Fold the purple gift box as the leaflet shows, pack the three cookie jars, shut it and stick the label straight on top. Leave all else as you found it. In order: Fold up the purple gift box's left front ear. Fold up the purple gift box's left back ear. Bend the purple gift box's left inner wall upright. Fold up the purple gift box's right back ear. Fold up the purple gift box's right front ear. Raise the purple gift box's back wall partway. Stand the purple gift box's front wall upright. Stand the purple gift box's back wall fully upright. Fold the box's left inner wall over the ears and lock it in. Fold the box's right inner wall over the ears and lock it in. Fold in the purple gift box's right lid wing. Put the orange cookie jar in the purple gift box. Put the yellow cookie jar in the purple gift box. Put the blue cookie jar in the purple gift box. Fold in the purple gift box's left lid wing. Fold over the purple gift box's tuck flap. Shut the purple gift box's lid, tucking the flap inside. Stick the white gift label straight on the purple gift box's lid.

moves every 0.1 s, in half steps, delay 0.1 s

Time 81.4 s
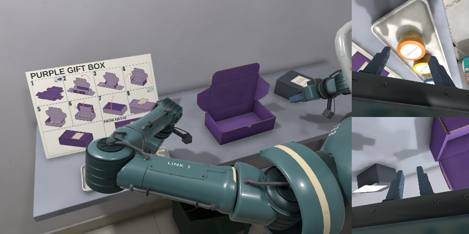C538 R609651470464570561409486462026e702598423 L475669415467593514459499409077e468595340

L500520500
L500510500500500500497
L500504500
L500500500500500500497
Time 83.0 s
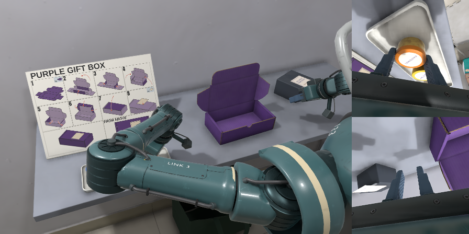C538 R609651470464570561409486462026e702598423 L475673415467593514459499409055e468597341

L500488500
L501468502
L508444505e501476494
L521426511500496500500
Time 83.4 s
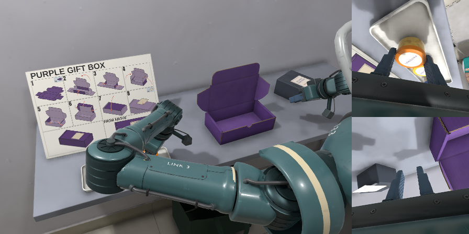C538 R609651470464570561409486462026e702598423 L476668415467593514459499409055e468596340

L541430521500494500500
L564450536500494500500
L580468547500494500500
L587480550500494500500e535474584
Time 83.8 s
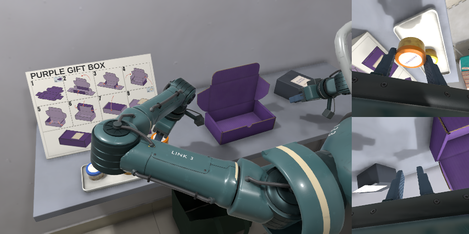C538 R609651470464570561409486462026e702598423 L486654421466593513463500407055e470590346

L590486550500494500500e545474588
L590488550500494500500
L590490550500496500500
L589490549502496499500
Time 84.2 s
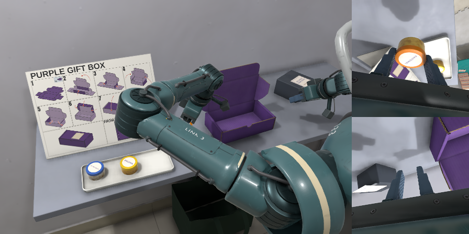C538 R609651470464570561409486462026e702598423 L506651433465593511467499406055e480585366

L589492546502494499500
L591492545500494500500e571492569
L592494547500496500500e576494566
L592496547500496500500e576502559
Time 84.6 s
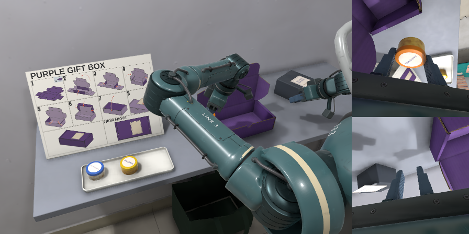C538 R609651470464570561409486462026e702598423 L527650443465593510471499404055e493584382

L586514544500494500500e579514555
L574536544502494499500e574526548
L550560535502496499500e555538536
L515580521e528546523
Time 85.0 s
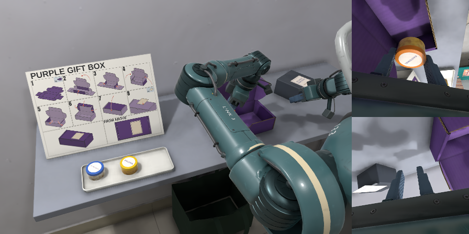C538 R609651470464570561409486462026e702598423 L544655453465593508475499403055e511587394

L492580510
L489566505
L492546502
L497526502
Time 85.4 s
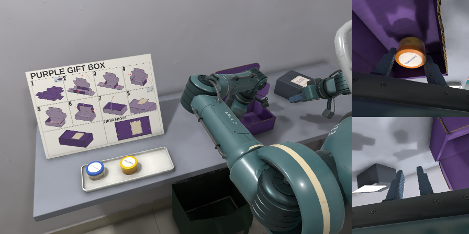C538 R609651470464570561409486462026e702598423 L544671455465593508476500403055e514596398

L498512501
hold
L500502500500500500510
hold
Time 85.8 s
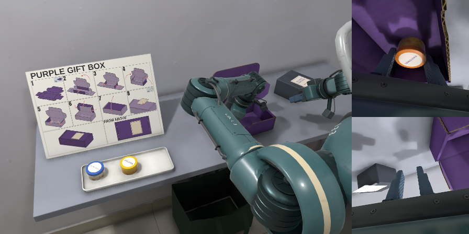C538 R609651470464570561409486462026e702598423 L543673455465593509476500403055e515598398

hold
hold
hold
hold
L498474497
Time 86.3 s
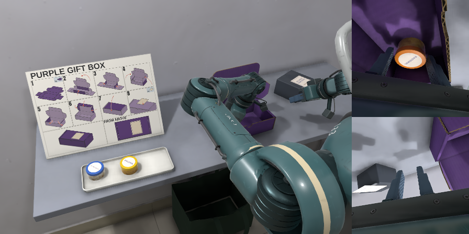C538 R609651470464570561409486462026e702598423 L543673455465593509476500403065e515599398

L495446489
L484426477e472450482
L467422466500500500514e455444469
L443438457500502500500e439456458
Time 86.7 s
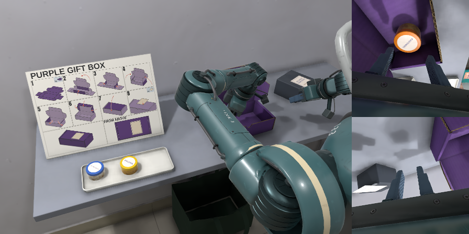C538 R609651470464570561409486462026e702598423 L541661452465593509476500403066e511592395

L425464450498504501500e424474446
L415484446498504501500e423484439
L412492449500504500500e427488435
L409496451500506500500
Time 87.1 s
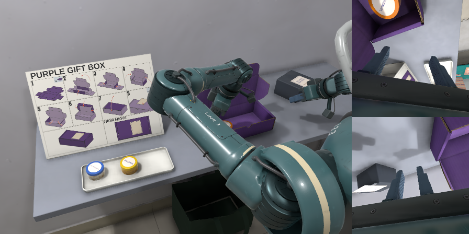C538 R609651470463570561409486462026e702598423 L524653441465593510473500404079e495585384

L408498453
L407498456498504501500
L407498456498506501500
L408498458e455502420
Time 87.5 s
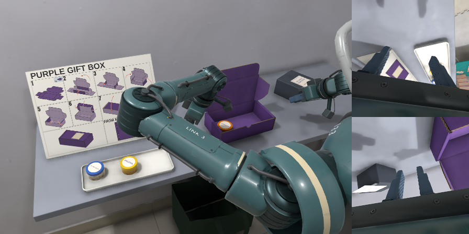C538 R609651470464570561409486462026e702598423 L504653430465593511469500405079e481585367

L407498459500504500500
L405498460500506500500
L404500458
L404504458498504501500
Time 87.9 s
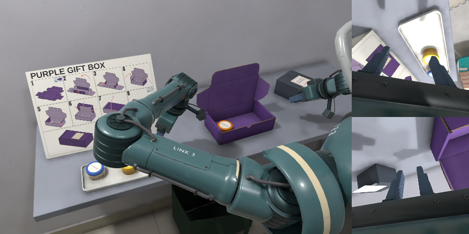C538 R609651470464570561409486462026e702598423 L483653421466593513465500406079e471588349

L408512461498506501500e483520431
L417524464e488516439
L429532469501504502500
L452538480501506502500
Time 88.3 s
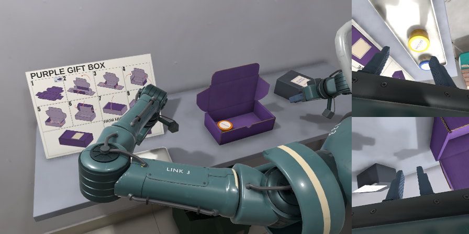C538 R609651470464570561409486462026e702598423 L463656412466593513462500408079e467592333

L475538490500504500500
L491522496
hold
L500500500
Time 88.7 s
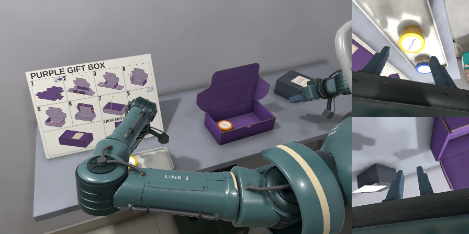C538 R609651470464570561409486462026e702598423 L458662410467593514459500409079e467596329

hold
L500504500
L500524500
L501542502500502500497
L501542502
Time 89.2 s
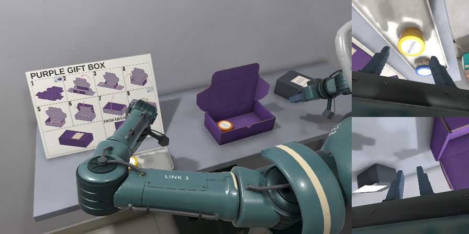C538 R609651470464570561409486462026e702598423 L458666410467593514459500409079e467596330

L501532502500500500500
L502520499500500500497
L502512499
L500504500500500500497
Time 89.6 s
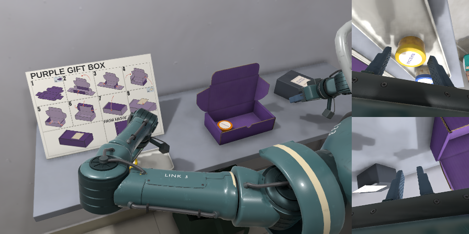C538 R609651470464570561409486462026e702598423 L459672410467593514459499409073e467598331

hold
L500500500500500500497
hold
L500500500500500500497
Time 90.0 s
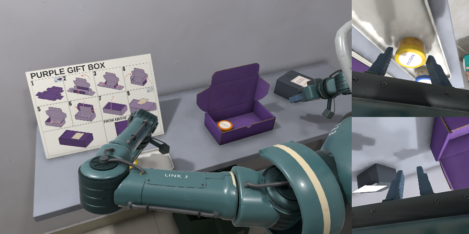C538 R609651470464570561409486462026e702598423 L458673410467593514459499409067e467598331

hold
L500498500500500500497
hold
L500500500500500500497
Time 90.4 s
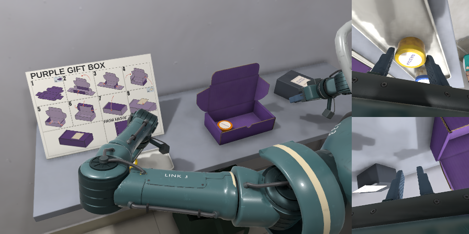C538 R609651470464570561409486462026e702598423 L458673410467593514459499409061e467598331

hold
L500500500500500500497
hold
L500500500500500500497
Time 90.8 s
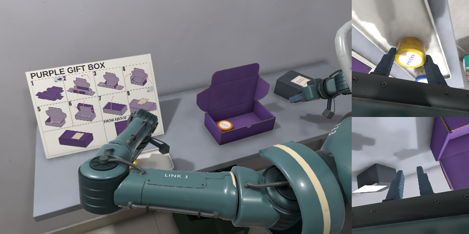C538 R609651470464570561409486462026e702598423 L458673410467593514459499409055e467598331

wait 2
L503478501
L507452503
L522432510500498500500e502478503
L539428518e504472518
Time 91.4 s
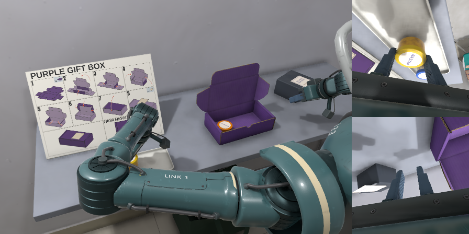C538 R609651470464570561409486462026e702598423 L460666410467593514459499409055e467597331

L564444531500498500500e508470540
L583464540e511470556
L593478544500498500500
L596486545500496500500
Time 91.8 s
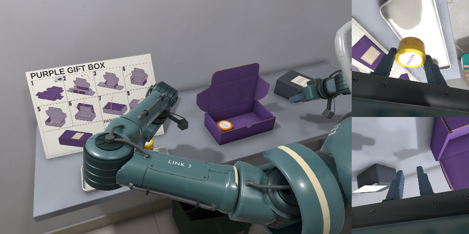C538 R609651470464570561409486462026e702598423 L475655418466593514460500408055e468591339

L596490542
L596490545e535478580
L596492545500498500500
L597492546
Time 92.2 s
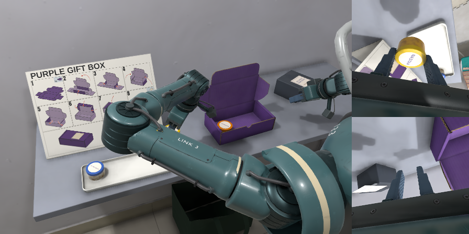C538 R609651470464570561409486462026e702598423 L496652428466593513462499407055e474586356

L597494543502498499500
L596494545502498499500e558490575
L594496546500498500500e564492573
L597498546e569498570
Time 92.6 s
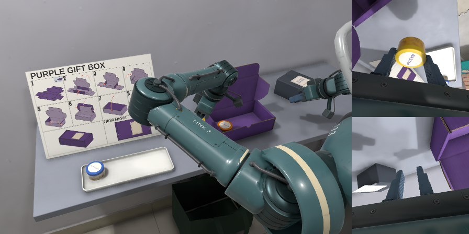C538 R609651470464570561409486462026e702598423 L518651438466593513464500407055e486584374

L597500546500498500500e572500564
L594500546e580504561
L594502546502498499500e584508556
L594506546502498499500e584514549
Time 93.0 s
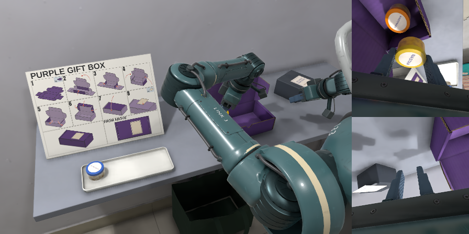C538 R609651470464570561409486462026e702598423 L539651448465593512466499406055e503584389

L590518548500498500500e588524544
L580534547500498500500e590532539
L551560537e563544527
L519578523e532546513
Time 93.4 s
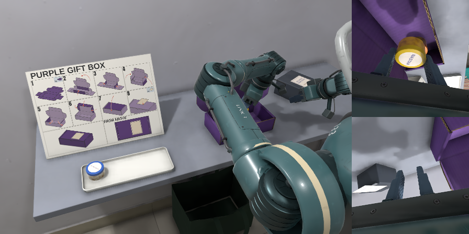C538 R609651470464570561409486462026e702598423 L558657459465593511467499405055e523589400

L498576513
L493558507
L495538503
L498520501
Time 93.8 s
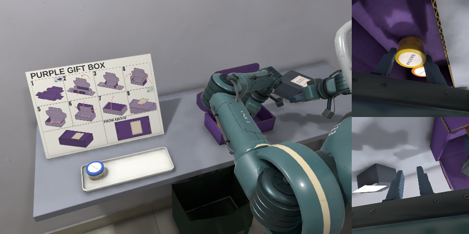C538 R609651470464570561409486462026e702598423 L558672461465593511467499405055e528599402

hold
L500504500500500500510
hold
hold
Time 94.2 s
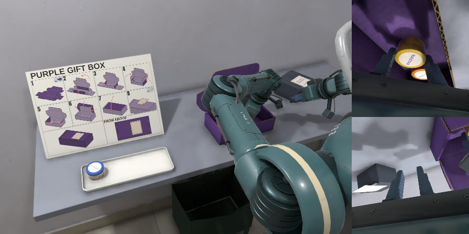C538 R609651470464570561409486462026e702598423 L558673461465593511467499405062e528600402

hold
hold
hold
L498472497
L493444488
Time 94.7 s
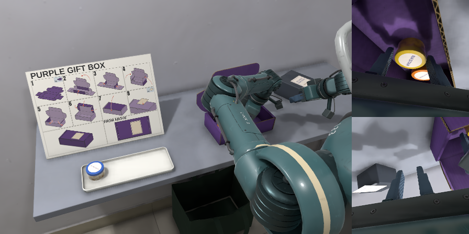C538 R609651470464570561409486462026e702598423 L558673461465593511467499405065e528600402

L478428476
L459424464500502500514e439442474
L437440454499508498500e420444462
L418464447499514498500
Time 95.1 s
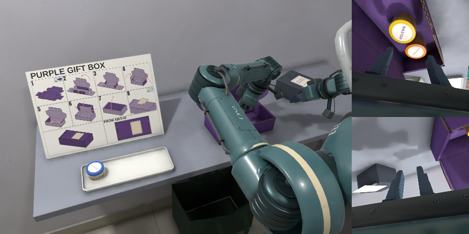C538 R609651470464570561409486462026e702598423 L552657455466593513466500406071e519590399

L408484446498518501500
L406494450498520501500
L403498454498518501500
L403498457500518500500e422494426
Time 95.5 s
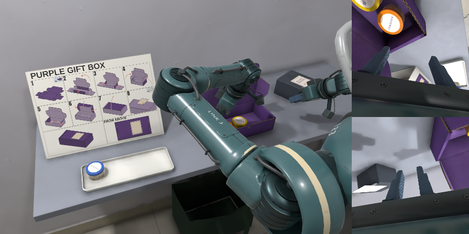C538 R609651470463570561409486462026e702598423 L531654444468593517453500412079e498585386

L401498458500518500500e425492417
L401498458498518501500
L400498460498518501500
L400498460500518500500
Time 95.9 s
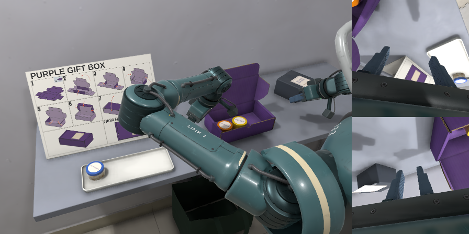C538 R609651470463570561409486462026e702598423 L510653434470593521441500419079e481584368

L401498462500520500500
L400498463498520501500e464516412
L400498463498518501500e473514414
L400498463500518500500e479520417
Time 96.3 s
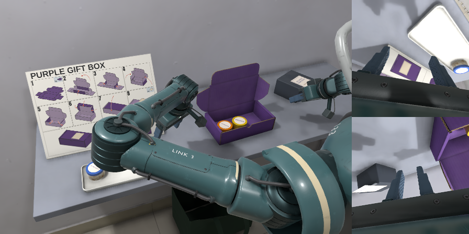C538 R609651470463570561409486462026e702598423 L487653425474593525430500429079e471588347

L398500464500518500500e485522422
L398500464501518502500
L401502465499520503500
L400506463498520501500
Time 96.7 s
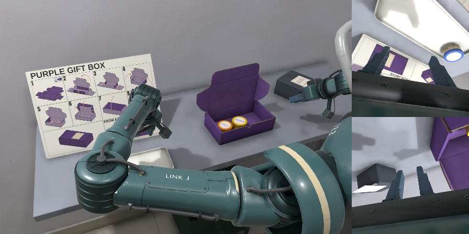C538 R609651470464570561409486462026e702598423 L465652417478593529420500439079e467593329

L399510466500518500500
L401514465500518500500
L409522467498520501500
L419528472499520503500
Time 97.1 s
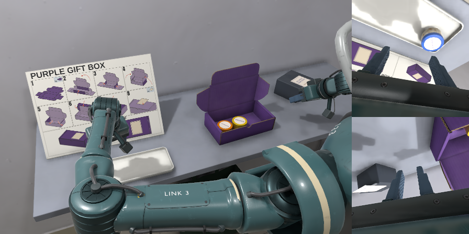C538 R609651470464570561409486462026e702598423 L443655409483593531413500451079e467598319

L445534482501518502500
L469534488501516502500
L487522494499510503500
L496508498498504501500
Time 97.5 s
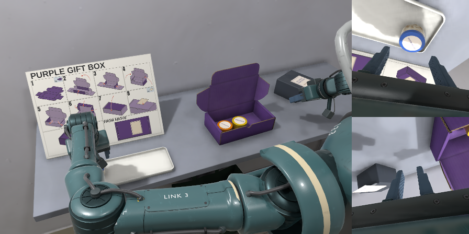C538 R609651470464570561409486462026e702598423 L432662405486593533407499463079e467600317

hold
hold
L502522503
L505544504500500500497
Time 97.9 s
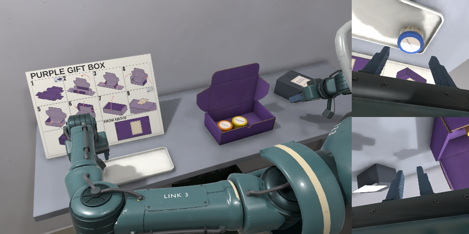C538 R609651470464570561409486462026e702598423 L432663405486593533407499464079e467600318

L504546502e502498511
L500532500502500499497
L500516500
L500510500500500500497
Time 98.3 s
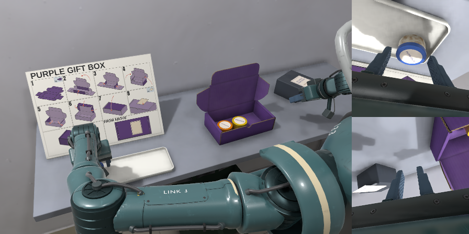C538 R609651470464570561409486462026e702598423 L433672405487593534407499464073e467600320

L500504500
L500502500500500500497
hold
L500500500500500500497
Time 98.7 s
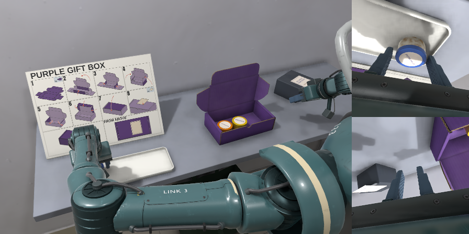C538 R609651470464570561409486462026e702598423 L433673405487593533407499464067e467601320

hold
L500498500500500500497
hold
L500500500500500500497
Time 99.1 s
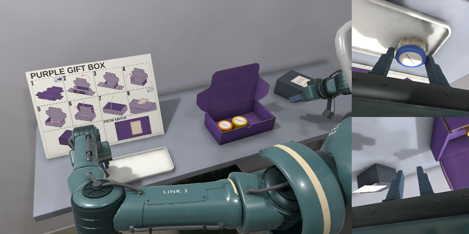C538 R609651470464570561409486462026e702598423 L433672405487593533407499464061e467601320

hold
L500500500500500500497
L500500500
L500500500500500500497
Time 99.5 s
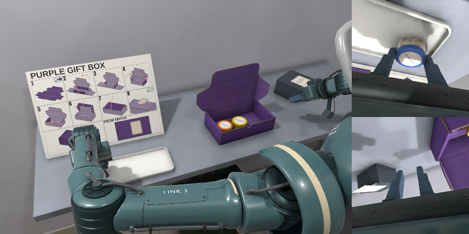C538 R609651470464570561409486462026e702598423 L433672405487593533407499464056e467601320

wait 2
L503478501
L508452502
L527434509500508500500
L549430519500516500500
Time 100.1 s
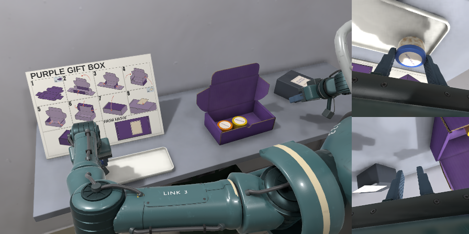C538 R609651470464570561409486462026e702598423 L434668406486593533407499464056e467600318

L572444529500520500500
L589466534500520500500
L597480539500518500500
L601486539500518500500e500480531
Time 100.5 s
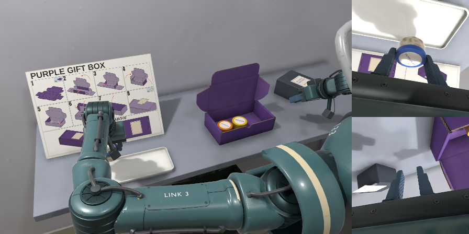C538 R609651470464570561409486462026e702598423 L448656412491593535403499477056e467598319

L601490539500520500500
L601492539500520500500
L601494539499520498500
L601494539500520500500
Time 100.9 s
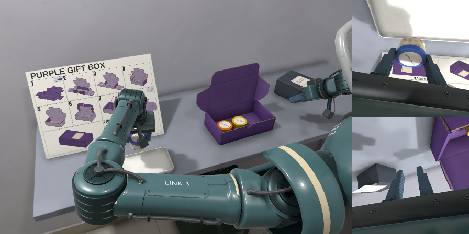C538 R609651470464570561409486462026e702598423 L471653420496593536400499492056e467595326

L601494539500520500500
L599494538499518498500e511478559
L599494538501518497500e517474565
L601496539502520499500
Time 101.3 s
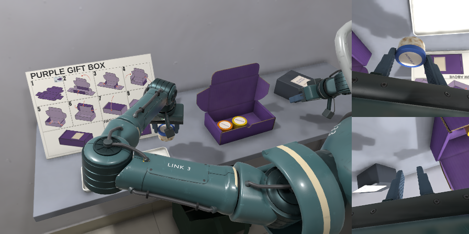C538 R609651470464570561409486462026e702598423 L493652429501594535400499506056e468591339

L601496539500520500500
L600498540500520500500
L600500540500518500500e536486577
L601500541500518500500e543484577
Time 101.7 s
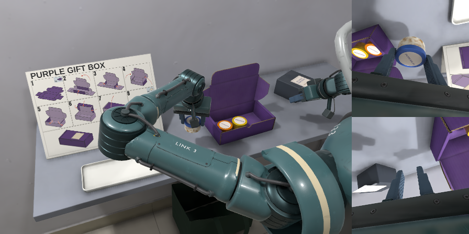C538 R609651470464570561409486462026e702598423 L515651438507593535402499521056e474587355

L599500542500520500500e547494577
L596502542502520499500e551498572
L599502542502520499500e558498572
L599504542500518500500e562504570
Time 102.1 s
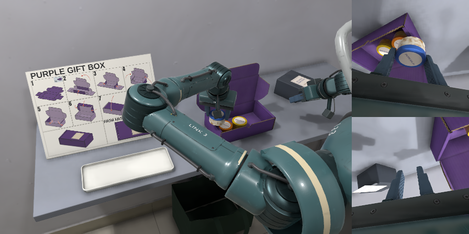C538 R609651470464570561409486462026e702598423 L538652448512593534406499535056e484585372

L598508545500518500500e567510567
L596512545500520500500e571512562
L594518546500520500500
L588526544502518499500
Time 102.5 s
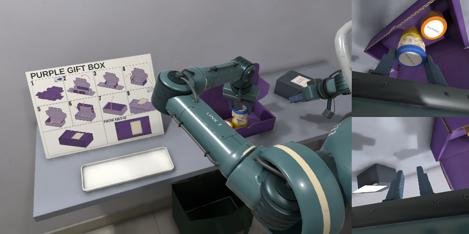C538 R609651470464570561409486462026e702598423 L560654458516594531413499549056e499587388

L565550537
L538568531
L513570520e526538515
L496558509e508528505
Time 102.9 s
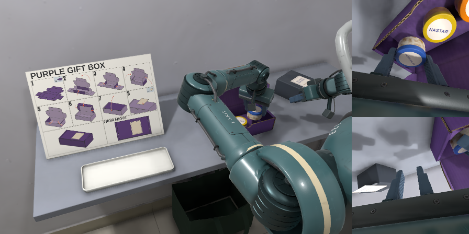C538 R609651470464570561409486462026e702598423 L574664466519594530417500556056e513596397

L495538503e500518500
L496520500
L497508499
L497506499500502500510
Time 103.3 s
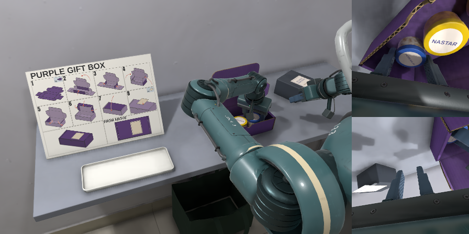C538 R609651470464570561409486462026e702598423 L574673467520593530417499556056e515600398

hold
hold
hold
hold
hold
